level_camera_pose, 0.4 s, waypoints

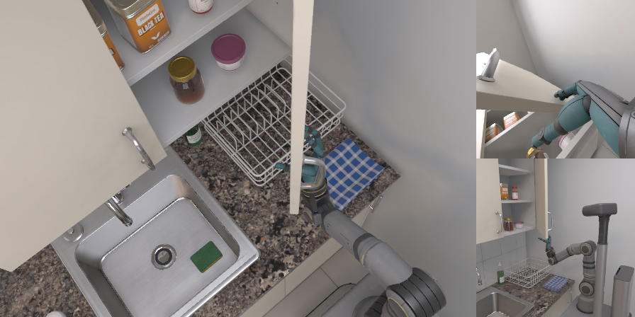R 32 919 440, -71 -69 15, 63 -52 58, 81, tips 13 -8 104, 18 84 106, 3 88 105. Camera 2341, -9 91 42, 100 9 0
R508730360429431515563448558081t500500500i500500500m500500500

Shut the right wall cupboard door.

R485730366424435510556444561080i500502499m500498500
